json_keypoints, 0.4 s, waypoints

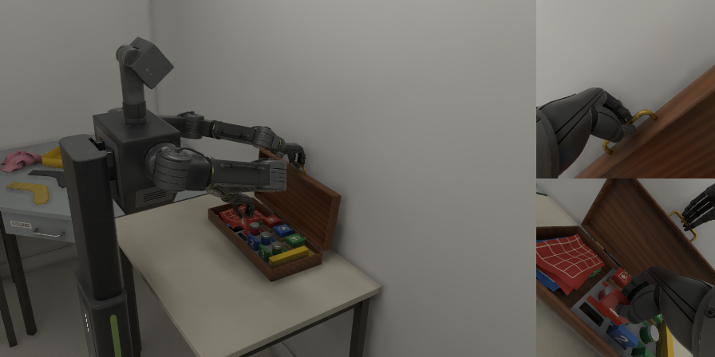R 443 57 130, 11 0 -99, 99 6 11, 9, tips 13 30 103, 18 52 105, 3 52 104, -10 51 102, -23 50 92. L 676 34 288, 36 -1 -93, -93 3 -36, 2, tips 13 -33 104, 18 -47 105, 4 -47 105, -10 -48 102, -24 -44 92. Base. Camera -394 -1358 1048, 50 75 -42, 84 -55 2
{"right": {"points": [430.0, 56.7, 249.1, 428.4, 56.0, 128.2, 457.4, 57.8, 131.3], "thumb": [13.2, 30.2, 103.4], "index": [17.5, 52.5, 104.8], "middle": [2.8, 51.7, 104.0], "ring": [-10.3, 50.7, 102.1], "little": [-23.1, 50.4, 91.5]}, "left": {"points": [633.0, 35.5, 400.0, 665.7, 34.4, 284.0, 686.0, 33.7, 291.8], "thumb": [13.3, -32.5, 104.0], "index": [18.0, -46.8, 105.2], "middle": [3.8, -47.0, 104.8], "ring": [-10.1, -48.5, 102.3], "little": [-24.0, -44.0, 91.5]}, "base": [0.0, 0.0, 0.000]}

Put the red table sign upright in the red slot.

{"right": {"points": [430.0, 71.6, 226.8, 434.9, 72.1, 106.5, 455.1, 74.0, 109.1], "thumb": [12.8, 43.7, 98.4], "index": [17.1, 43.9, 101.9], "middle": [2.8, 48.6, 102.9], "ring": [-10.5, 49.0, 101.7], "little": [-23.1, 50.3, 91.5]}, "left": {"points": [632.0, 36.3, 401.3, 666.1, 34.9, 285.8, 684.8, 34.3, 293.1], "thumb": [13.3, -45.5, 99.0], "index": [17.4, -43.1, 104.0], "middle": [3.9, -43.2, 102.9], "ring": [-10.6, -46.8, 101.3], "little": [-21.9, -43.0, 91.5]}, "base": [0.0, -0.1, 0.000]}
